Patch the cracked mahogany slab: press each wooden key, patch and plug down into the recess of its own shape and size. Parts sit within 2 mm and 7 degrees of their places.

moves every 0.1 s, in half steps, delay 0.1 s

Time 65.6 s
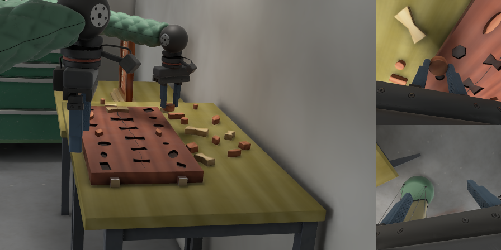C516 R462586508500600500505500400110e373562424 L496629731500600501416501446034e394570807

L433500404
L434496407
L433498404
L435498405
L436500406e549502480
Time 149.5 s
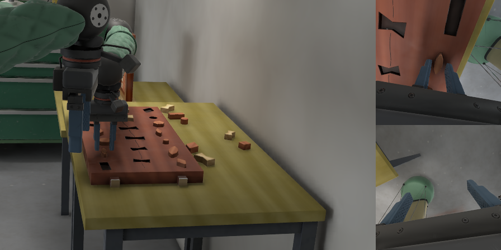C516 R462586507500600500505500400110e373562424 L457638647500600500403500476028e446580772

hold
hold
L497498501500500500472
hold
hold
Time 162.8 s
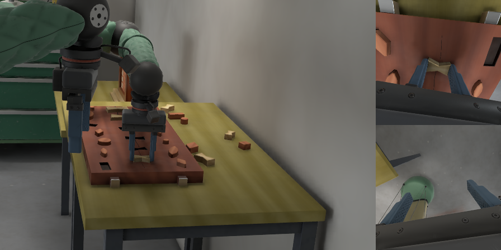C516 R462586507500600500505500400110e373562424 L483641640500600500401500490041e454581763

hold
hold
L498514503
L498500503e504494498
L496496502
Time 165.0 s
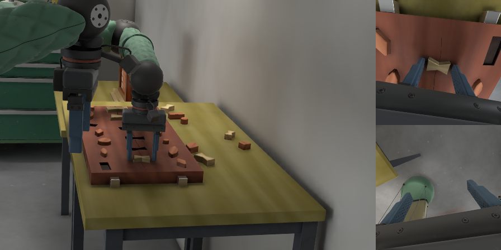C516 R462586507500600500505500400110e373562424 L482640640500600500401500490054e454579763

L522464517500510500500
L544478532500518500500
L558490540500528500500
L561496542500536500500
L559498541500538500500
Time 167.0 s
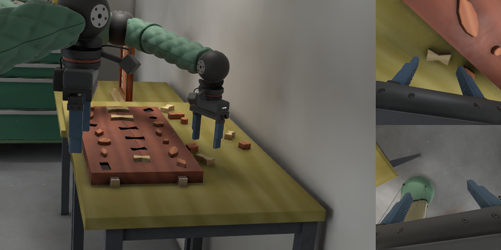C516 R462586507500600500505500400110e373562424 L525636667499600500434499575076e450573768

hold
L496512502
L496528502499502497500
L498540503
L499542502500500500500
L497536501
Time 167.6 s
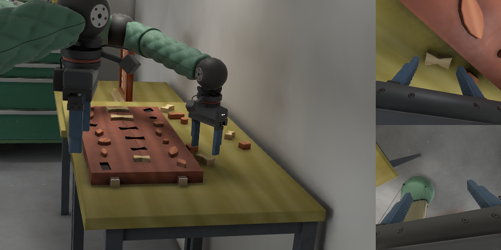C516 R462586507500600500505500400110e373562424 L525642667500600500435500576076e449575769

L497526501
L499516502
L499508502
hold
hold
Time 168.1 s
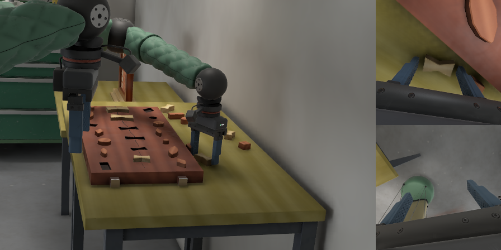C516 R462586507500600500505500400110e373562424 L525648667500600500434500576076e450579768

L497498501498500499460
L497498501500500500460
L499498502500500500460e506498494
L499496502500500500460
L498496503500500500490
L496498502500500500490
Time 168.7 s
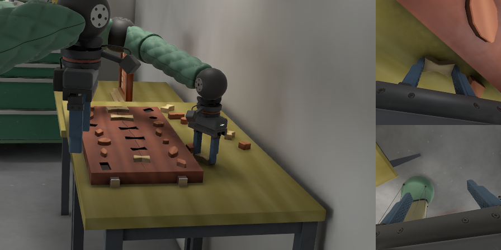C516 R462586507500600500505500400110e373562424 L525648667500600500434500575054e450578768

L497498501500500500490
hold
hold
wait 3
L498488503
L496476502
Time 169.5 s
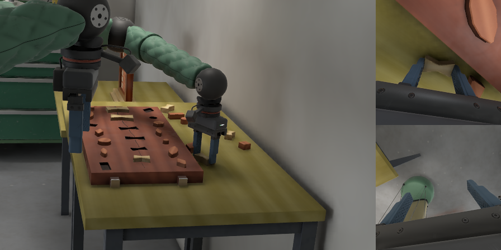C516 R462586507500600500505500400110e373562424 L525648667500600500434500576054e450578768

L494460503498492499500
L485450505500482500500
L469442514500474500500
L452440519500468500500
L439452525500464500500e469482533
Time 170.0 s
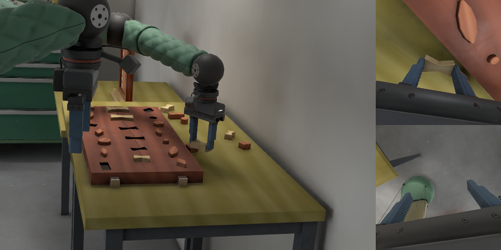C516 R462586507500600500505500400110e373562424 L521637669500600500425500566054e448575771

Re512500503 L433464528500462500500e466484536
L426476532500462500500e463488536
Re512508503 L422490531499464502500
L423494530499464502500
L423496530500464500500
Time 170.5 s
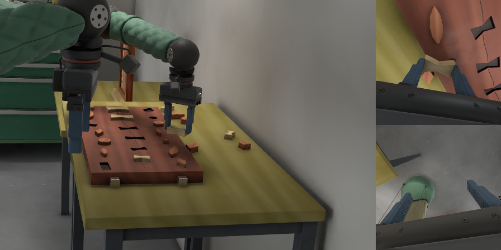C516 R462586507500600500505500400110e373563424 L504630676500600500407500538054e437571782

L422500531500464500500
L421498533499464502500
L424500532499464502500
L425502531500464500500
L437504526500464500500
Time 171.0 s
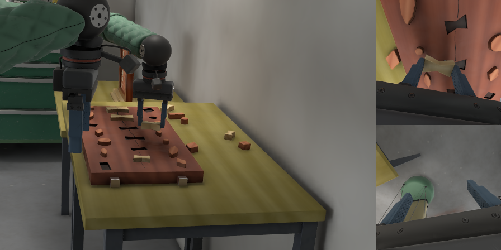C516 R462586507500600500505500400110e373562424 L484630684500600500400500506054e423571792

L451506520499468502500
L467506513501476503500
L479506509502484501500
L490502506500492500500
hold
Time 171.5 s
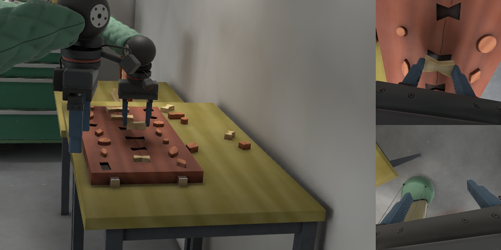C516 R462586507500600500505500400110e373562424 L474632687500600500401500484054e414572797

hold
L497498501
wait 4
L497500501
hold
hold
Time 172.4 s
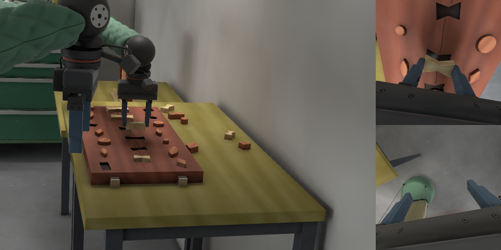C516 R462586507500600500505500400110e373562424 L474633687500600500401500484054e413572798

L499496502
L499504502
L499518502
L499528502e507508495
L499528502
L499522502
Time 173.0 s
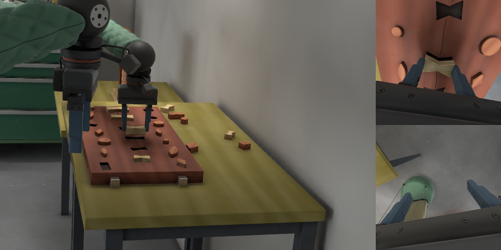C516 R462586507500600500505500400110e373562424 L475637687500600500401500484054e414574798

L497518501
L497520501
L497524501
L498526503
L498530503
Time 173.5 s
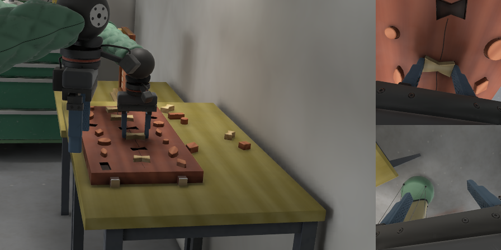C516 R462586507500600500505500400110e373562424 L474641687500600500401500483054e414575797

L498530503
hold
hold
hold
hold
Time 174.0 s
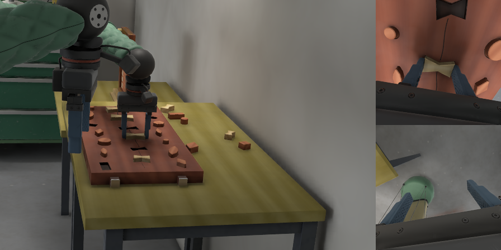C516 R462586507500600500505500400110e374562424 L475641687500600500401500484054e414576797

L496526502
L496522502
L496528502
L496534502
L496536502
hold
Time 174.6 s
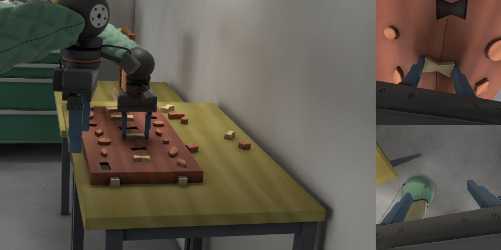C516 R462586507500600500505500400110e374562424 L475642687500600500401500484054e414576797

hold
L496518502
L496502502500498500513
L496498502
L496498502500500500500
